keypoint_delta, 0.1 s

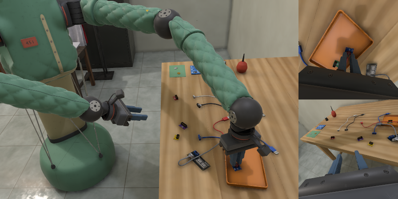R -82 626 730, 77 50 40, 46 1 -89, 40. L 230 683 529, 0 100 0, -96 0 -27, 11. Camera 711, -5 61 79, 100 8 0

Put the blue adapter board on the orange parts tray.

R500500500500500500500500500 L500501500488501496512501503
